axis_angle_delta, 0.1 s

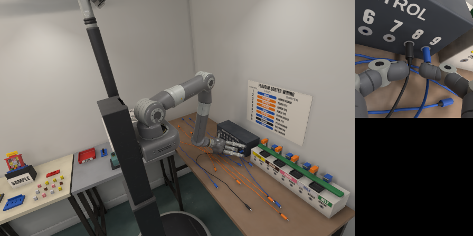R 594 11 51, 81 -35 -47, -11 -88 46, 12, tips 0 -19 158, 30 121 160, 0 16 160, -30 124 158. Base. Camera -148 -779 882, 36 82 -45, 88 -46 -14

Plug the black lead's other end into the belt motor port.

position: -1.5 -0.8 2.5; rotation: 0.13 -0.53 -0.84 5.1; gripper: 1.4; thumb: 0.0 -0.1 0.1; index: 0.0 0.4 -0.3; middle: 0.0 0.1 0.0; ring: 0.0 0.1 0.0
base: 0.0 0.0 0.0
